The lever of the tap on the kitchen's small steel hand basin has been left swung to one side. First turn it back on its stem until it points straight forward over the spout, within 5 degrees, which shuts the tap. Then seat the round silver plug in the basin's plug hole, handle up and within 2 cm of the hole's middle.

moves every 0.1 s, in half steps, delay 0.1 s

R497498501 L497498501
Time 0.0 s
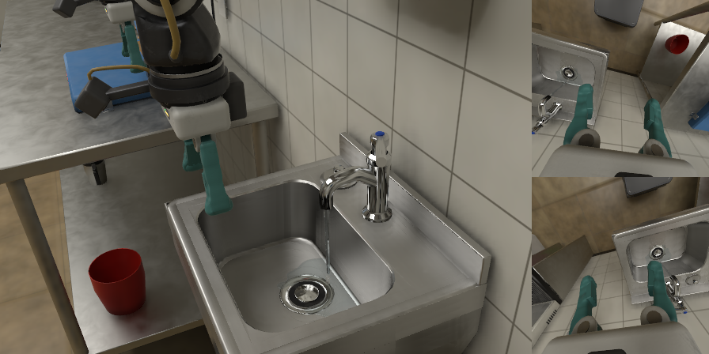C532 R479572358500600500464500593072e422466361 L441572454500600500464500593072e386464448

R497502501 L497504501
R497514501e502518501 L497516501e502518501
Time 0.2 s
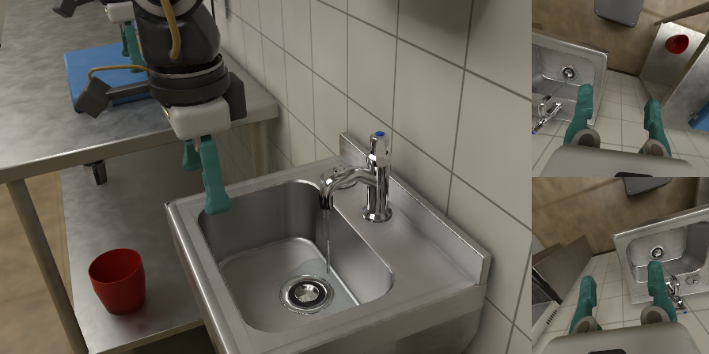C532 R479572358500600500464500593072e422466361 L441572454500600500464500593072e386464448

R498532499e500534500 L498532499e500534500
R498548499e502548501 L496546499e502548501
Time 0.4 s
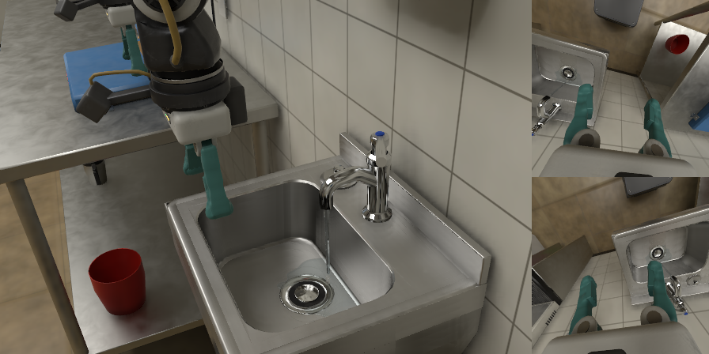C532 R479575358500600500464500593072e422470361 L441575454500600500464500593072e386468448

R498556499e506550500 L498556499e508550501
R497550501e504548500 L497552501e506548500
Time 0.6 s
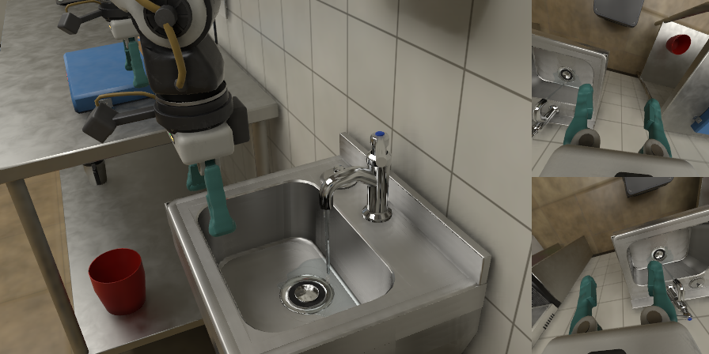C532 R479581358500600500464500593072e423475361 L441581454500600500464500593072e387473448

R496546500e502546501 L497546501e502546501
R496542500e500544500 L497542501e498544499
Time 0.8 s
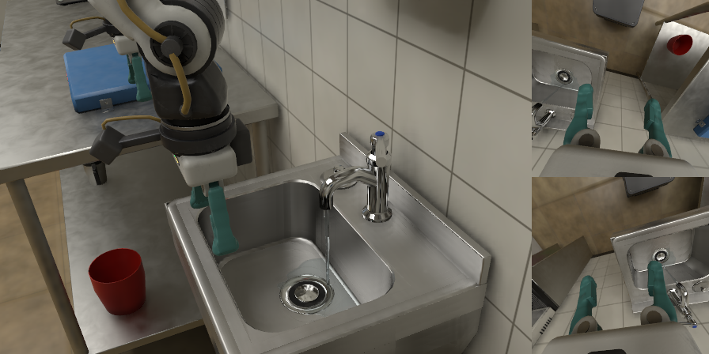C532 R479586358500600500464500593072e423479361 L441586454500600500464500593072e387477448

R496540500e500544500 L496540500e500544500
R497540501e500544500 L496540500e500544500
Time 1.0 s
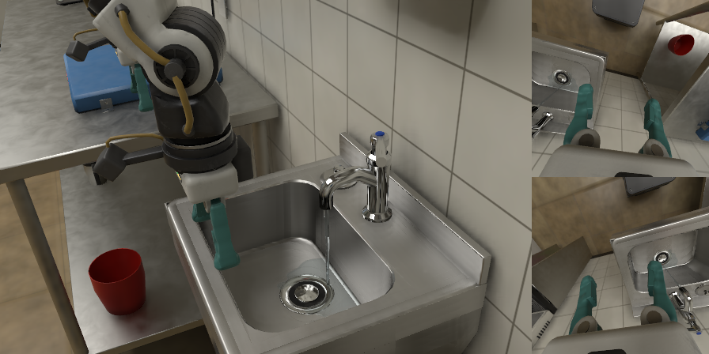C532 R479591358500600500464500593072e423484361 L441590454500600500464500593072e387482448

R498536499e498542499 L498538499e497542501
R498526499e494538500 L498528499e492538499
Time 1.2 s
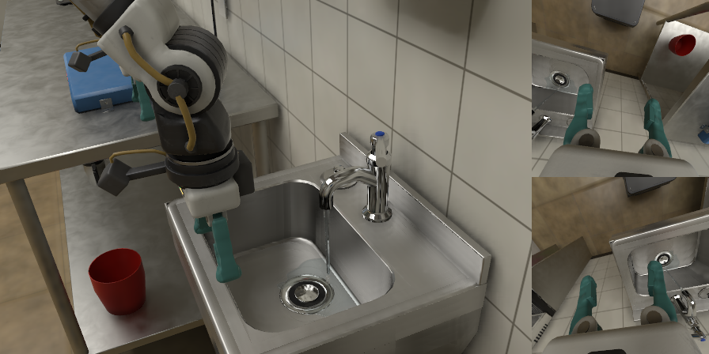C532 R479595358500600500464500593072e422488361 L441595454500600500464500593072e387486448

R498512499 Le494522500
hold
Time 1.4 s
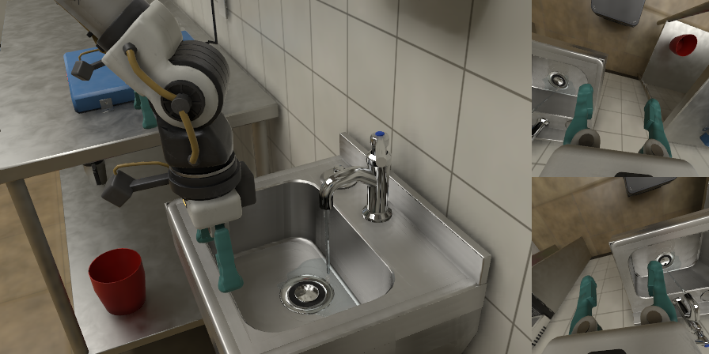C532 R479596358500600500464500593072e422490361 L441596454500600500464500593072e386488448

L497498501
hold
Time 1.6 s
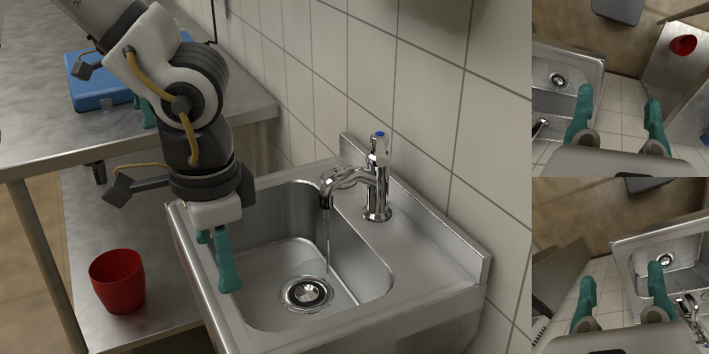C532 R479596358500600500464500593072e422491361 L441596454500600500464500593072e386489448

hold
R501498503501498498466
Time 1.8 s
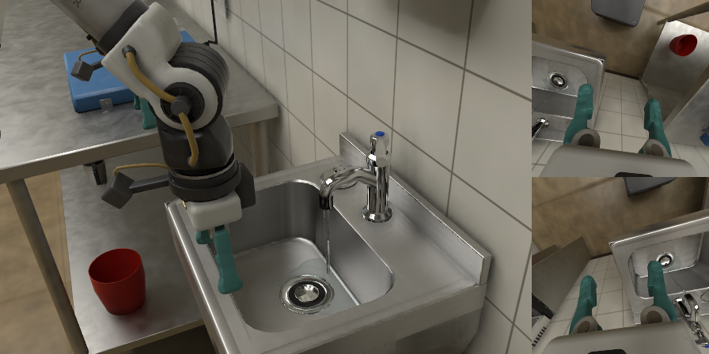C532 R479596358500600500464500593072e422491361 L441596454500600500464500593072e386489448

R511498515500494496500
R526500529497486490500
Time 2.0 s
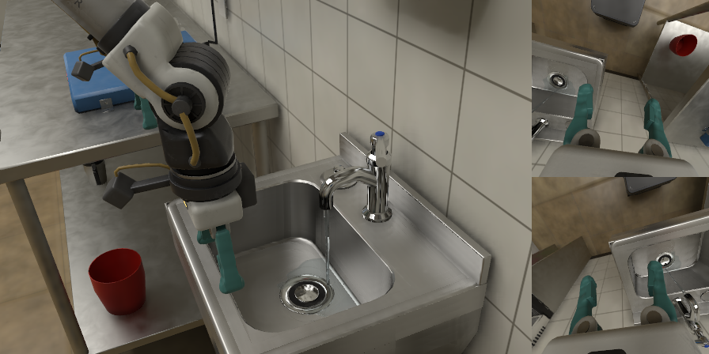C532 R480596359501600500463500593072e422491362 L441596454500600500464500593072e386489448

R545498547497478486500
R559494560496472482500
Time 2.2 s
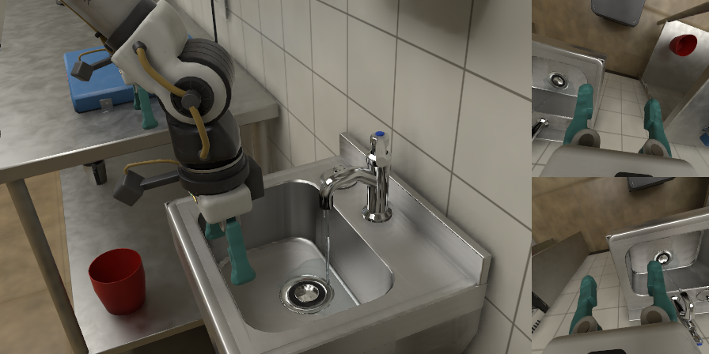C532 R484596363505600499456503590053e423492363 L441596454500600500464500593072e386489448

R564490569496468477500
R565488571496466477500
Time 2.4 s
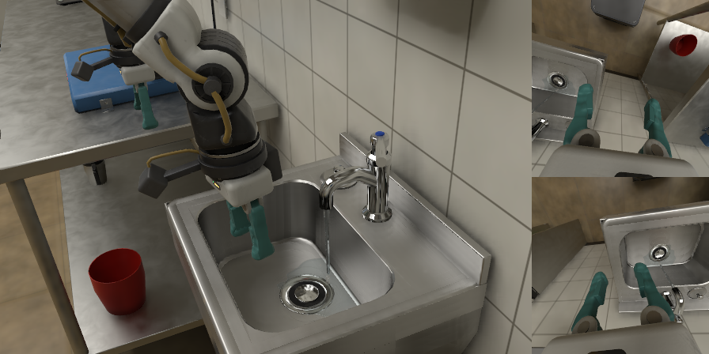C532 R491596370512599498447508585038e425493365 L441596454500600500464500593072e386489448

R565482571496466477500
R564480573496466477500
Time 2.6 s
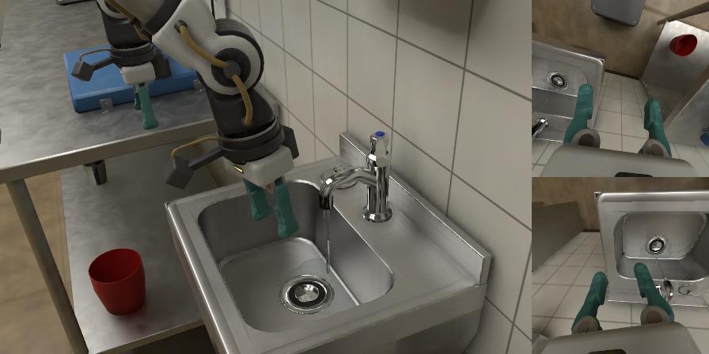C532 R498594377520598499438513578038e427494368 L441596454500600500464500593072e386489448

R564480575495466474500
R564480573495466474500
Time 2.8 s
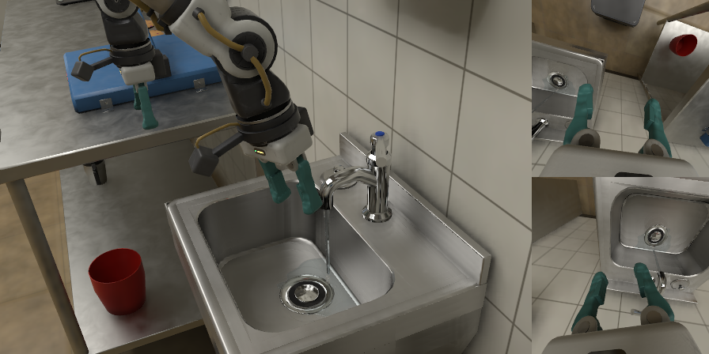C532 R505592384528596500431520570038e429496370 L441596454500600500464500593072e386489448

R564480573496466477500
R566480574496466477500
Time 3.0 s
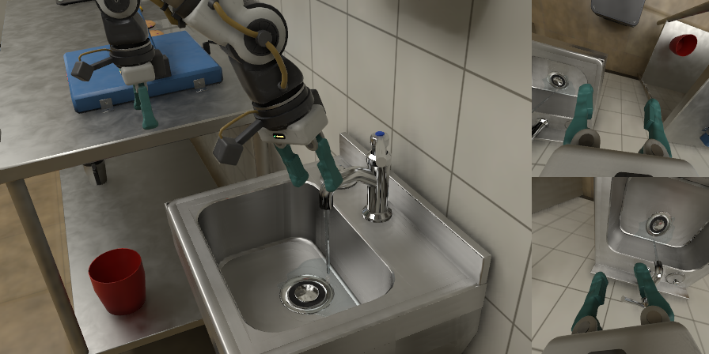C532 R512591391535594501425527561038e431498372 L441596454500600500464500593072e386489448

R568486575496464475500
R570494571496466475500
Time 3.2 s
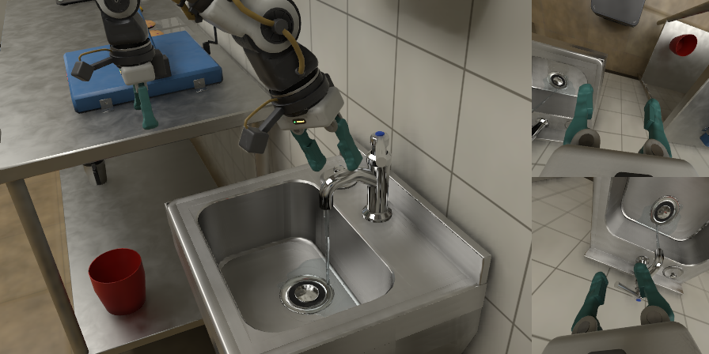C532 R519589399541591505421534551038e433501375 L441596454500600500464500593072e386489448

R569516560496474482500
R565536550499482487500
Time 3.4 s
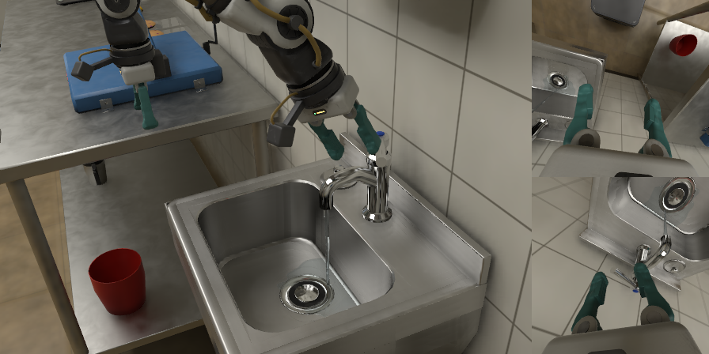C532 R526590405547588508419539542038e437506377 L441596454500600500464500593072e386489448

R551546530
R534544513500496496500
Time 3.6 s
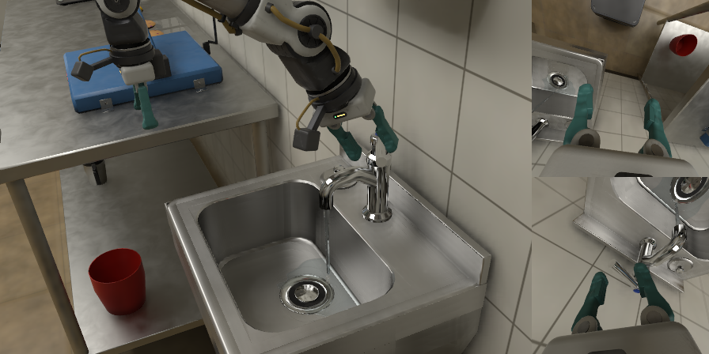C532 R531594408548587509418541540038e440509378 L441596454500600500464500593072e386489448

R516528502
hold
